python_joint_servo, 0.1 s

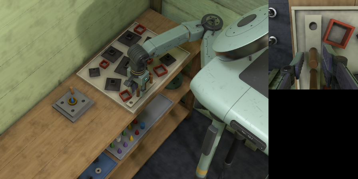R joints 57 90 -85 137 -86 94 -16, 550 65 813, 0 0 -100, 100 10 0, 32. Torso joints 612. Base. Camera -179 793 2247, 42 -41 -81, -70 -71 -1
arm.servo_j([0.991, 1.571, -1.479, 2.385, -1.504, 1.635, -0.273])
arm.gripper.move(0.032)
torso.move(0.612)
base.move(0.000, 0.000, 0.000)

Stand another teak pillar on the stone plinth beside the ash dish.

arm.gripper.move(0.000)
